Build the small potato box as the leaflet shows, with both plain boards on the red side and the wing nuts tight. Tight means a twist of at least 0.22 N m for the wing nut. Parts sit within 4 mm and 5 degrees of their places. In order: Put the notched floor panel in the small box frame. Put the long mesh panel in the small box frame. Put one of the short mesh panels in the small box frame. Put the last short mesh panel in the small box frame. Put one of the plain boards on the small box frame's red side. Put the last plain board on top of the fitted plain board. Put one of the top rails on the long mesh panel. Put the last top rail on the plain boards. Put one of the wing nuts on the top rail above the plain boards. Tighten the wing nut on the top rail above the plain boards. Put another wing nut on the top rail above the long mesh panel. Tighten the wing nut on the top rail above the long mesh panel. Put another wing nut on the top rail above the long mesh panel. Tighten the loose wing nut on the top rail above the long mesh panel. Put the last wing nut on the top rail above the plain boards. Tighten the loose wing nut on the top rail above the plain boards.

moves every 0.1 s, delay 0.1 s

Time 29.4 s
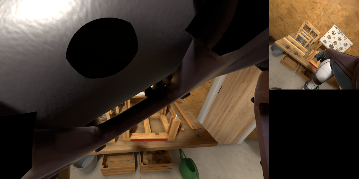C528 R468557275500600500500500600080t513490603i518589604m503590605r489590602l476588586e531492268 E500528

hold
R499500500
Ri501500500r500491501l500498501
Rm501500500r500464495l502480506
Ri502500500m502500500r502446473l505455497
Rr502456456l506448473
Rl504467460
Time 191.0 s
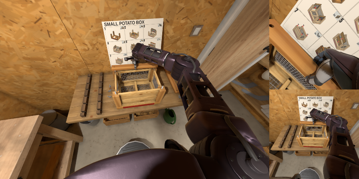C555 R501616390505600498481503598038t514512605i517563605m504563605r490563602l477559592e551563320 E489554

R500499498
hold
R500499499
hold
R500499500500501500500t499528492m500492498r500497500
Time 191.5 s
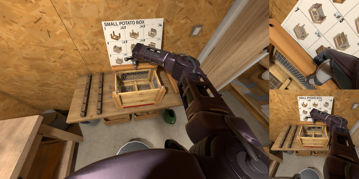C555 R501616390506600498481503598038t514512605i517563605m504563605r490563602l477559592e551563320 E489554

R499500500
hold
R499499499
R498498499
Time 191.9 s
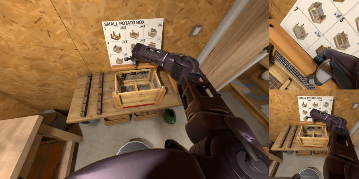C555 R501616391506600498482503598038t514512604i517563605m503563605r490563603l477559592e550563320 E489554

R498498498
hold
R499499498
R500500498
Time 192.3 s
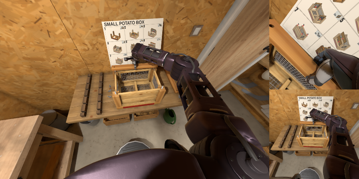C555 R501616390506600498482503598038t513512604i517563605m503563605r490563603l477559592e550563320 E489554

Rt498528493r500496499
hold
hold
R499504499502499499500
R499510498503499499500
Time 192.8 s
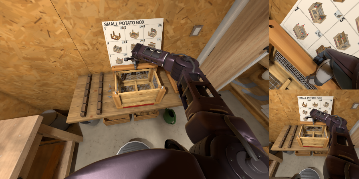C555 R501617390506600499481502598038t513512604i517563605m503563605r490563602l477559592e550563320 E489554

R499511498
R499509499
R499505499
hold
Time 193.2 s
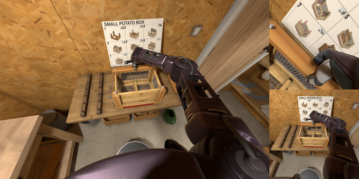C555 R501621390507600500481501598038t513512604i517563605m503563605r490563602l477559592e550566320 E489554

hold
R499499498501500499500t498522496i500488498m501494499r500498500
Rt499507499i500496499m500498499r500499500
Rt500499500i500501500m500501500r500501500l500501500
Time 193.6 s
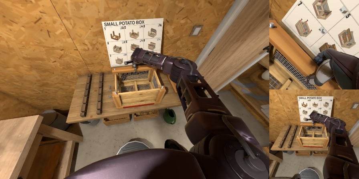C555 R501621390507600501481500598039t513511605i517563605m504563605r490563603l477559592e550566320 E489554

R499499499t500497500i500503500m500503500r500503500l500504500
Rt500495500i500505500m500505500r500505500l500506500
Rt500494500i500509500m500508500r500508500l500514500
Rt500497500i500506500m500506500l500511500
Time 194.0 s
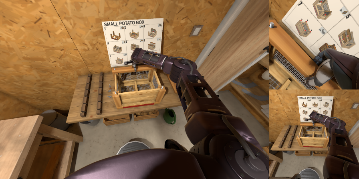C555 R501621390507600501481500598049t513506605i517569605m503569605r490568603l477567592e550566320 E489554

Ri500503500m500503500
Rt500502500
hold
hold
R501485497500499500500
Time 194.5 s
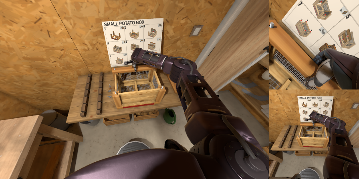C555 R501621390507600501481500598052t513507605i517572605m503572605r490572603l477574592e550566320 E489554

R505472494501496500500
R518470486503488499500
R531477476505480497500e555484486
R541484468506473496500e564487477
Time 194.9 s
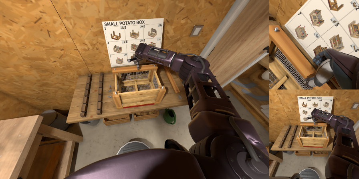C555 R511609383509599509459496591052t513507605i517572605m503572605r490572603l477574592e565559317 E489554

R546491464506470496500
R547495463506469496500
R546497464506469495500
R541497468506473496500
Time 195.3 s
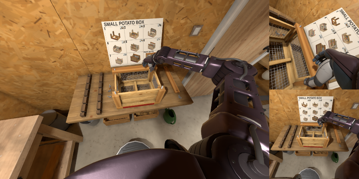C555 R531607369509597523423492563052t513507605i517572605m503572605r490572603l477574592e590557302 E489554

R535497472505477497500
R526498480504482498500
R517499487502488499500
R508500493501494499500
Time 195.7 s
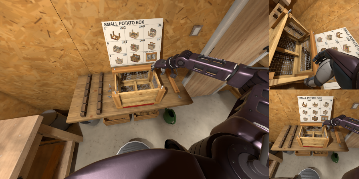C555 R540606362505595530411491545052t513507605i517572605m503572605r490572603l477574592e601555290 E489554

hold
hold
hold
hold
hold
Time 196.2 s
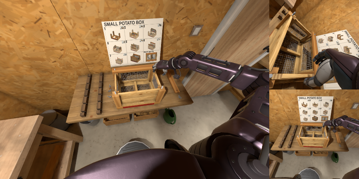C555 R541606361505595531410491543052t513507605i517572605m503572605r490572603l477574592e602555289 E489554

B501496502
B502489505
B503481508
B504474512
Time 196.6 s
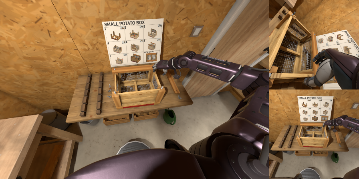C555 R542606362505595531410491543052t513507605i517572605m503572605r490572603l477574592e602555288 E489554

B506467515
B507461518
B508456520
B509451522
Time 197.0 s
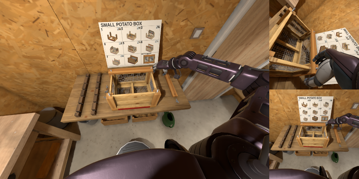C555 R542606362505595531410491543052t513507605i517572605m503572605r490572603l477574592e602555289 E489554

B510448523
B511445525
B511444526
B511444526
